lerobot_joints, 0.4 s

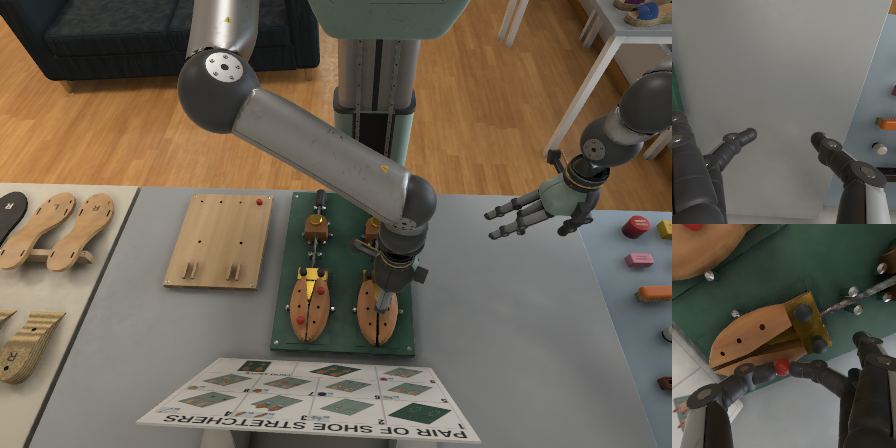R joints 79 2 -113 79 -65 -7 11, 476 33 42, 1 0 -100, -92 39 0, 12, tips 0 -17 129, 23 82 143, 0 12 130, -23 83 143. L joints 101 66 -125 127 -67 -11 58, 373 325 137, 0 0 -100, -2 100 0, 62, tips 0 41 145, 23 -102 129, 0 -39 146, -23 -102 129. Torso joints 902. Base. Camera 814 -42 775, -57 -5 -82, -5 100 -2
{"right_j1.pos": 79.3, "right_j2.pos": 1.7, "right_j3.pos": -113.0, "right_j4.pos": 79.1, "right_j5.pos": -64.9, "right_j6.pos": -6.7, "right_j7.pos": 11.1, "right_grip.pos": 9, "right_thumb_x.pos": 0.0, "right_thumb_y.pos": -17.0, "right_thumb_z.pos": 128.6, "right_index_x.pos": 23.0, "right_index_y.pos": 82.2, "right_index_z.pos": 142.9, "right_middle_x.pos": 0.0, "right_middle_y.pos": 12.2, "right_middle_z.pos": 129.9, "right_ring_x.pos": -23.0, "right_ring_y.pos": 82.7, "right_ring_z.pos": 142.6, "left_j1.pos": 100.6, "left_j2.pos": 66.3, "left_j3.pos": -125.1, "left_j4.pos": 126.7, "left_j5.pos": -66.6, "left_j6.pos": -11.3, "left_j7.pos": 57.8, "left_grip.pos": 49, "left_thumb_x.pos": 0.0, "left_thumb_y.pos": 40.6, "left_thumb_z.pos": 144.9, "left_index_x.pos": 23.0, "left_index_y.pos": -102.3, "left_index_z.pos": 129.5, "left_middle_x.pos": 0.0, "left_middle_y.pos": -39.0, "left_middle_z.pos": 146.5, "left_ring_x.pos": -23.0, "left_ring_y.pos": -102.2, "left_ring_z.pos": 129.5, "t1.pos": 901.8, "forward.pos": 0.0, "left.pos": 0.0, "turn_left.pos": 0.0}

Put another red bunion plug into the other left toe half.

{"right_j1.pos": 79.1, "right_j2.pos": 1.6, "right_j3.pos": -113.1, "right_j4.pos": 78.8, "right_j5.pos": -64.7, "right_j6.pos": -6.7, "right_j7.pos": 10.9, "right_grip.pos": 11, "right_thumb_x.pos": 0.0, "right_thumb_y.pos": -18.0, "right_thumb_z.pos": 128.6, "right_index_x.pos": 23.0, "right_index_y.pos": 82.1, "right_index_z.pos": 143.0, "right_middle_x.pos": 0.0, "right_middle_y.pos": 13.3, "right_middle_z.pos": 129.9, "right_ring_x.pos": -23.0, "right_ring_y.pos": 82.4, "right_ring_z.pos": 142.7, "left_j1.pos": 100.6, "left_j2.pos": 66.3, "left_j3.pos": -125.1, "left_j4.pos": 126.7, "left_j5.pos": -66.6, "left_j6.pos": -11.3, "left_j7.pos": 57.8, "left_grip.pos": 50, "left_thumb_x.pos": 0.0, "left_thumb_y.pos": 41.0, "left_thumb_z.pos": 144.9, "left_index_x.pos": 23.0, "left_index_y.pos": -102.5, "left_index_z.pos": 129.4, "left_middle_x.pos": 0.0, "left_middle_y.pos": -39.2, "left_middle_z.pos": 146.5, "left_ring_x.pos": -23.0, "left_ring_y.pos": -101.8, "left_ring_z.pos": 129.9, "t1.pos": 901.8, "forward.pos": -0.1, "left.pos": 0.0, "turn_left.pos": 0.0}
